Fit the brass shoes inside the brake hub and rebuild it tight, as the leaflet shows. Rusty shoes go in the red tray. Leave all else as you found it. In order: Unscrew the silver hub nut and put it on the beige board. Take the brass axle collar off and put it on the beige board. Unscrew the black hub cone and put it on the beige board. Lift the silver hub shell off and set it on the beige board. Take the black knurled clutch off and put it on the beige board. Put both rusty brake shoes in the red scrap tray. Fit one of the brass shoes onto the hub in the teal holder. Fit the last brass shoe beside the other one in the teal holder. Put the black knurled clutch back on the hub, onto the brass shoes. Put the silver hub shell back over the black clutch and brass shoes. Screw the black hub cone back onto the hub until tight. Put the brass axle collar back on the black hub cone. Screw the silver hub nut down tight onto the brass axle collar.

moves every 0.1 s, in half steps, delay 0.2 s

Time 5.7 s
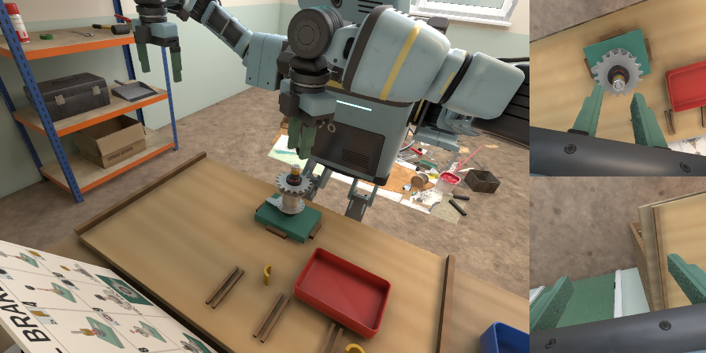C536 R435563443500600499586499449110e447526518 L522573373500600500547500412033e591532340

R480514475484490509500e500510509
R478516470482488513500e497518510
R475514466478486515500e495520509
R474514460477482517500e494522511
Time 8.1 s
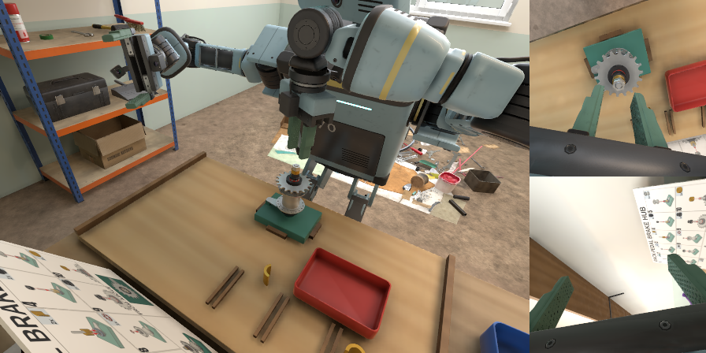C536 R443543382507488401499599487110e434565511 L522573373500600500547500412033e591532340

R605512487475466571500
R604526494477466567500
R599536498479466566500
R592542503480466565500
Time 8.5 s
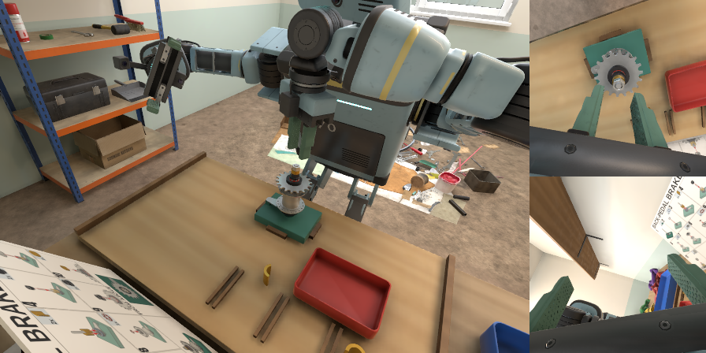C536 R465545378540482410455581464110e431566502 L522573373500600500547500412033e591532340

R585550508482466561500e492486461
R576554512484466558500e493480464
R563554514486468554500e493482471
R550558516489472549500e496484475
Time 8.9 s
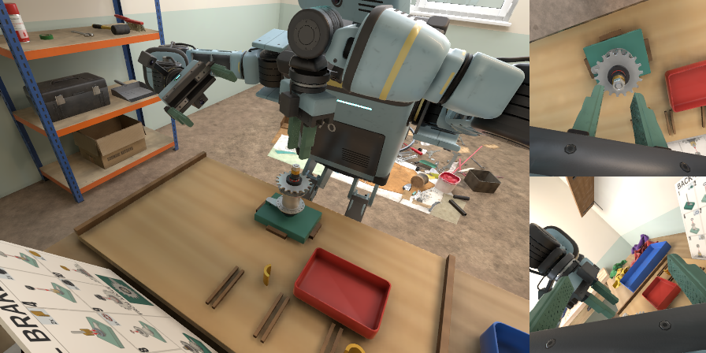C536 R484554379567495426436548439110e429563494 L522573373500600500547500412033e591532340

R541556516491474545500e496484477
R532552516491474541500e497484476
R524546515494478536500e499484477
R516540513495482529500e499486486
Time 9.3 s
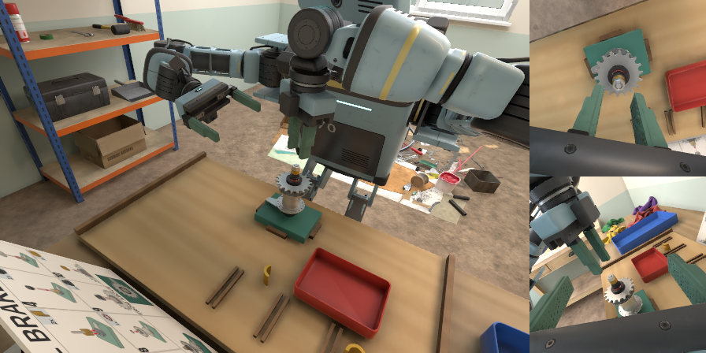C536 R495566383579516441439518423110e428560488 L522573373500600500547500412033e591532340

R512534511495484525500e500488484
R509526509497488519500e501490487
R505518507499492513500
R503510504500496509500
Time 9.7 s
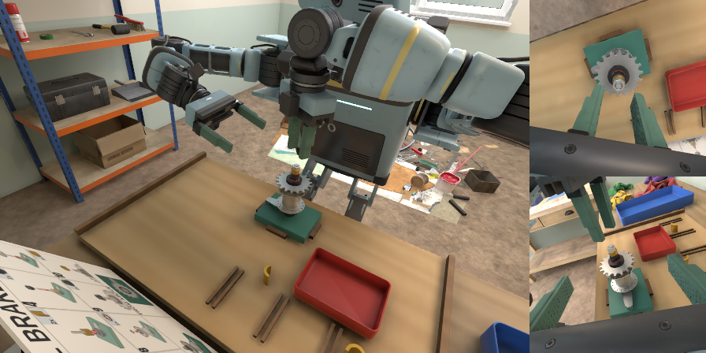C536 R498575385582531451448503415110e428558485 L522573373500600500547500412033e591532340

hold
R500500500500498500500
R500500500
hold
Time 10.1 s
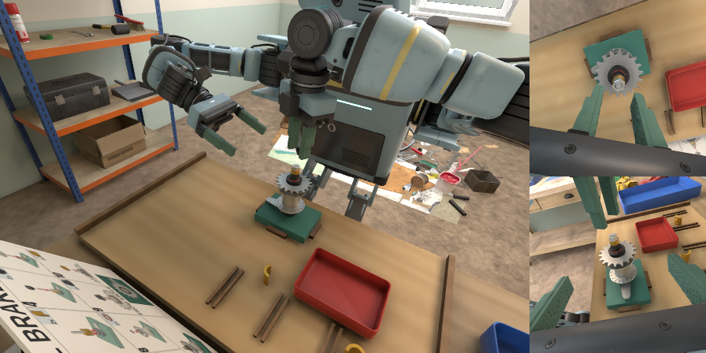C536 R499577386581535453450500413110e428557484 L522573373500600500547500412033e591532340

E502502
E519516
E548540
E579565
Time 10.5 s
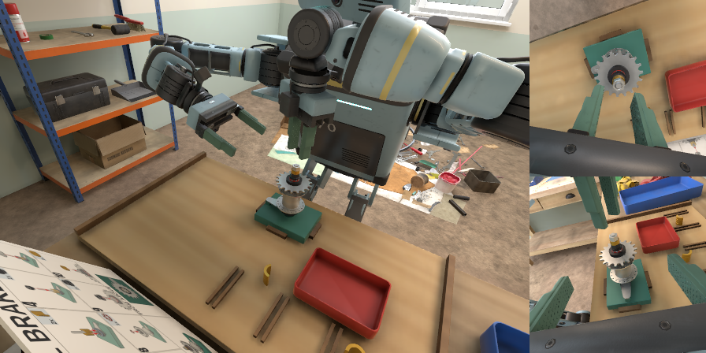C536 R499577386582534454451500413110e428557484 L522573373500600500547500412033e591532340

E597580
E594578
E569557
hold
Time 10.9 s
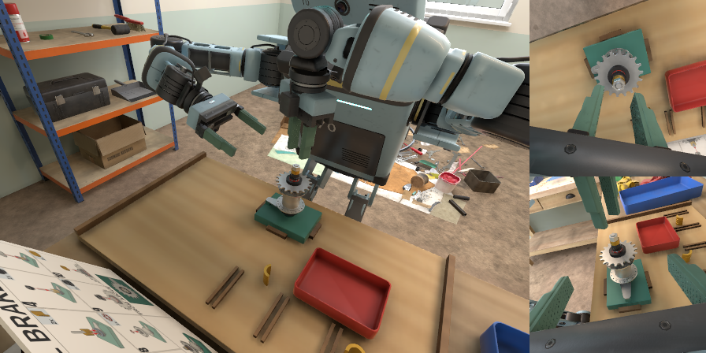C536 R499577386582534454451500413110e428557484 L522573373500600500547500412033e591532340

hold
hold
hold
hold
